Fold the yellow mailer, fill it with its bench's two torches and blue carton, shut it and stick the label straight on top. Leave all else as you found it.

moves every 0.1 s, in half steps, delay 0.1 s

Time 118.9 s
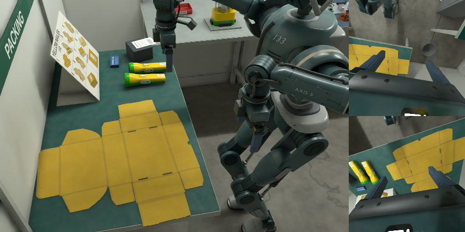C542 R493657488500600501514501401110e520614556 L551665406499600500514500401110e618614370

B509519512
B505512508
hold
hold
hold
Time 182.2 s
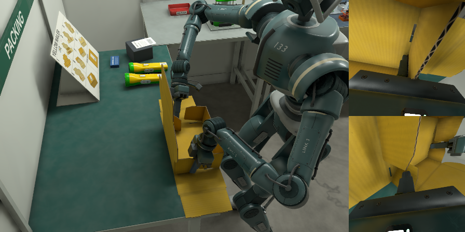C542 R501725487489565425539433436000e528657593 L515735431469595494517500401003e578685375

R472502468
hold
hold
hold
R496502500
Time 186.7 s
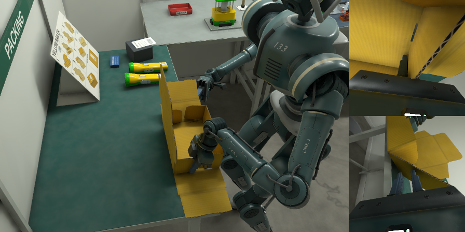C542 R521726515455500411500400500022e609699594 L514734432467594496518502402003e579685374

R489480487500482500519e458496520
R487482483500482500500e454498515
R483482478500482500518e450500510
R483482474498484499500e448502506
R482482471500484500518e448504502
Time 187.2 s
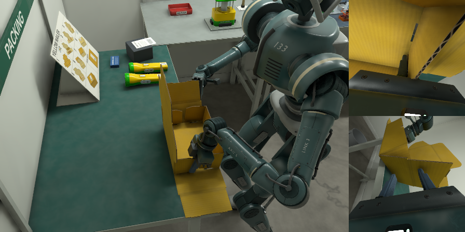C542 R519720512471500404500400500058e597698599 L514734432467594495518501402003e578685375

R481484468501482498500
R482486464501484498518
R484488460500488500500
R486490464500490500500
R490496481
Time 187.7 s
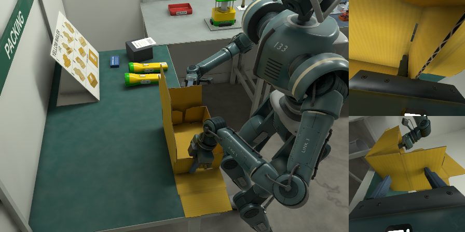C542 R514715502486500401500400500089e584700597 L514734432467594494518500402003e578685375

hold
hold
R495502485517500503500
R491504472532500505497
R488504472540500507500
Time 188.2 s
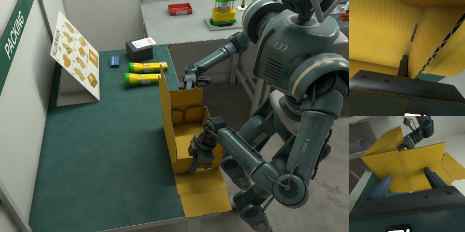C542 R513715499487507401502400493088e580699597 L514734432467594494518500402003e578685375

R490508478541500505497
R491510483541500505500
R490512485540500507494
R490512485538500506500
R489516487539500504493
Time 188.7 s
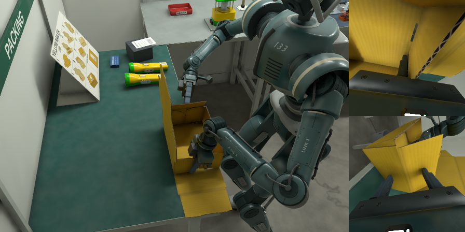C542 R512716494486540410508410458077e563685605 L514734432467594494518500402003e578685375

R489518487542498504500
R487522490542498504490
R486522492542498504500
R486522496542498504489
R485522498542498504500
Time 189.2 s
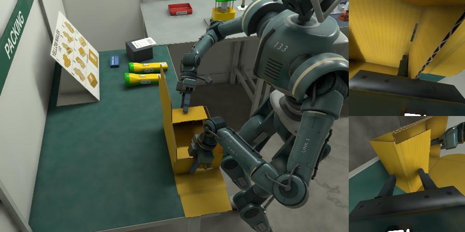C542 R510719492485566426513428432061e551684599 L514734431467594494518500402003e578685375

R486524501543498502487
R487522502543500502500
R491520504542500504490
R493522508541498501490
R493522508539498500500
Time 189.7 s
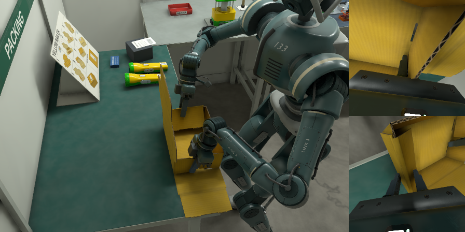C542 R507723493483589458517460410032e540686588 L514734431467594494518500402003e578685375

R493532505534500501500
R494542503527500502500
R493548500522500501500
R493546500522500501490
R495534504518500501500
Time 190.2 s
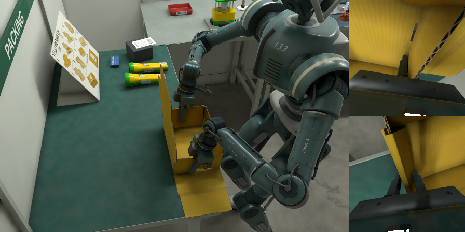C542 R506730493480596480518483403027e533687577 L514734431467594494518500402003e578685375

R498522508513500501486
R498518511512500500500
R498514508510500499492
R498506511506500497492
R496498514502500497493
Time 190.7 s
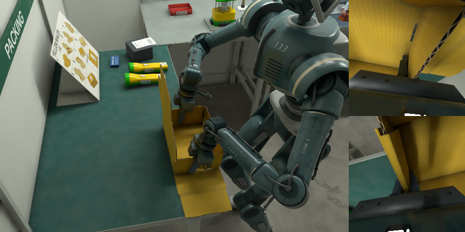C542 R505732494478597490518494402013e531687573 L514734431467594494518500402003e578685375

R498498515505498499494
R496498514510498499494
R497498510506498497495
R497498510502498497495
hold
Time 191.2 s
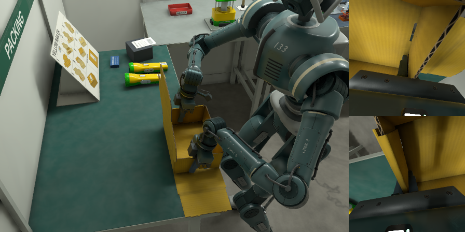C542 R505731495477597497518501402009e529687571 L514734432467594495517501401003e578685375

R498500508498500496500
hold
hold
R498510508499498497508
R498520508
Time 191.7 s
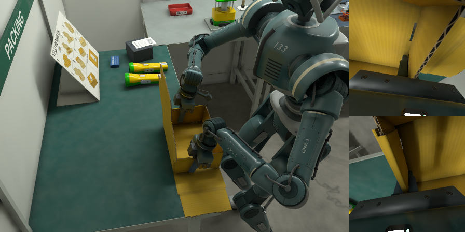C542 R505731495477597497517501402009e529687571 L514734432468594495517501401003e578685375

R498526508
R499536509500500496508
R499540509
R499538509
R499536509
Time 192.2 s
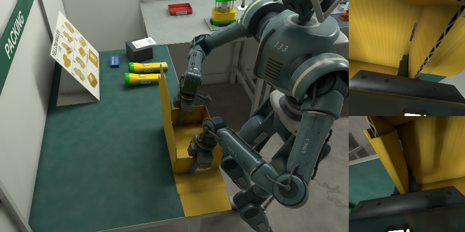C542 R505734495477597496517500402009e530688571 L514734432468594494517500402003e578685375

hold
hold
R499528509501500498490 L499520495498498503510
R501524510 L499512495498498503514
R503522511 L501504498
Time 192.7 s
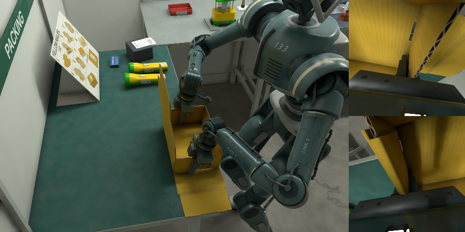C542 R505735495478597496517500402009e530688571 L514735431468594494518500402006e578685375

L504486500499500506507
L517452503e502480485
Re506500510 L527418504501500503503
L534410501506504497500
L534424494514506492497
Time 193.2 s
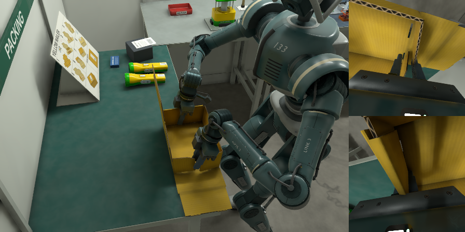C542 R505735495478597495518499402009e531688571 L518723431466594495518501402026e578682373

L526452483523510488500
L519478476528512484497
L514494471531512483500
L513498473531512483497
L513498473531512483500
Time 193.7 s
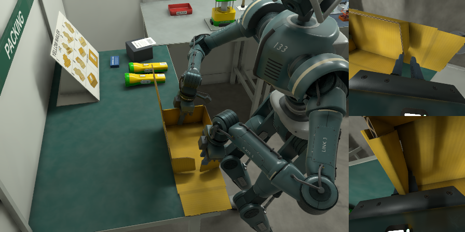C542 R505735495478597496517499402009e530688571 L524714427477596516510519402020e588672363

L512498472532512484496
L513500473534512485500
L514502476535510488500
L517506480536508491500
L517508482538504494496
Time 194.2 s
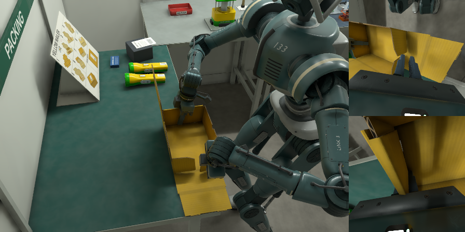C542 R505735495478597496517499402009e530688571 L528713419493588546504547412013e599666359

L517510487539502497500
L516512488538500499500
L515512490537498501500
L517512491536496502500
L518512489537494503500
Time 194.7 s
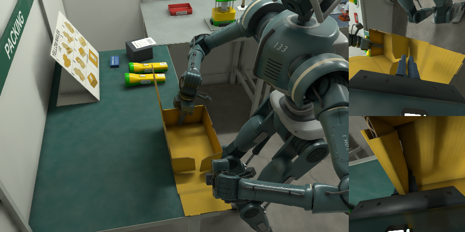C542 R505735495478597496518499402009e530688571 L533716415495567574504574433007e607664358

L519514490537494503493
L518514492536490505500
L519514495534484506500
L519516495528478507500
L518516497524474507500
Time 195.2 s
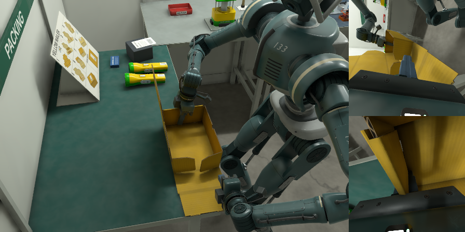C542 R505735495478597496518500402009e530687571 L539720412483537592505593464000e614665358

L517518498519470507500e536492502
L517518503516468509500e544502507
L516516505514468508500e559522518
L515516502512468507500e569536529
L517516498510468506500e576540537
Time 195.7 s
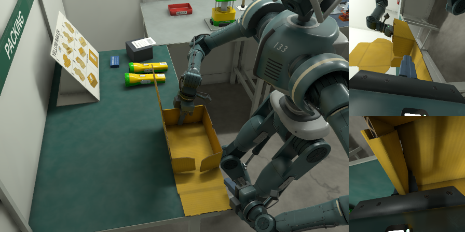C542 R505735495478597496518500402009e530688571 L544724412456520588505598480000e625666360

L519516499512466507500e577544547
L519518499513466505500e578550557
L517518498513466505500e577554570
L518524497512464507500e571556581
L518532497512466507500e560560591
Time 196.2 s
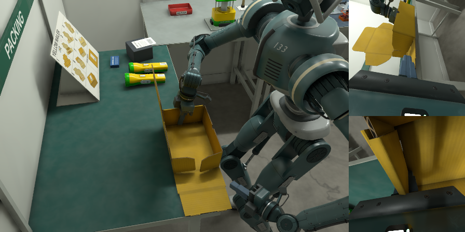C542 R505735495478597496517500402009e530688571 L549729411430508571504600493000e645678374

L508556498510472506500e535574595
L497582501507482504500e501588593
R502522508 L493568505503492502500e484566567
L495532504
hold
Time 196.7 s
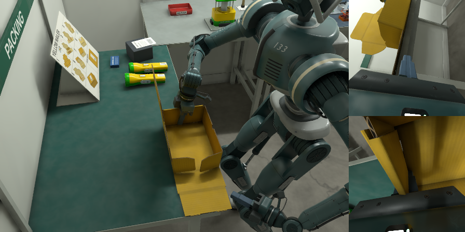C542 R505735495478597496517500402009e530688571 L550743411418500557500600500000e652696396

hold
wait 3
L500498500
hold
hold
L466498515e486522515
